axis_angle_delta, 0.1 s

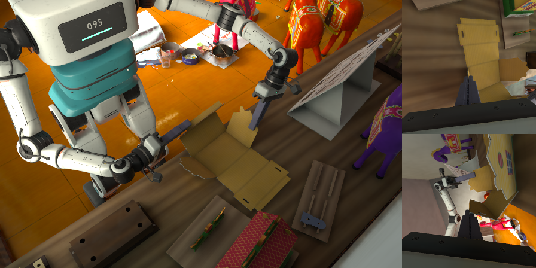R 422 112 132, -8 100 0, -35 -2 -94, 1. L 541 316 79, 4 -43 -90, 6 -90 43, 2. Base. Camera 998 -307 951, -49 41 -77, 64 77 0

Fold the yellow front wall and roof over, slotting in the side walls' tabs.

right position: 1.9 0.2 0.1; rotation: -0.68 0.21 -0.71 0.7; gripper: 0.0
left position: -0.2 -0.3 0.0; rotation: 0.77 0.56 -0.30 0.7; gripper: 0.0
base: 0.0 0.0 0.0
